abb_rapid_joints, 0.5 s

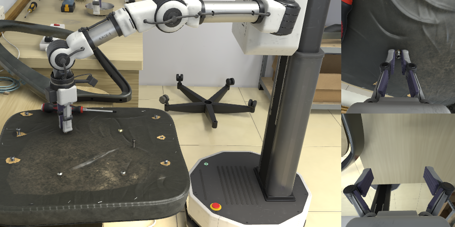R joints 127 0 67 0 -60 0, 680 -248 239, 0 0 -100, 0 -100 0, 96. L joints 100 17 35 -3 -65 -162, 719 442 99, 0 0 -100, -55 84 0, 12. Torso joints 599. Camera 516 1561 767, -8 -87 -49, -100 6 5
T_ROB_R: MoveAbsJ [126.9,0.0,67.0,-0.1,-59.7,0.1], vmax, fine, tool0;
T_ROB_R: g_MoveTo 96.0;
T_ROB_L: MoveAbsJ [100.3,17.3,34.7,-3.3,-64.6,-162.4], vmax, fine, tool0;
T_ROB_L: g_MoveTo 12.0;
Set_torso [598.6];

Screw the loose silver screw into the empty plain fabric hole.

T_ROB_L: MoveAbsJ [100.0,17.1,33.9,-3.4,-65.4,-95.7], vmax, fine, tool0;
T_ROB_L: g_MoveTo 27.0;
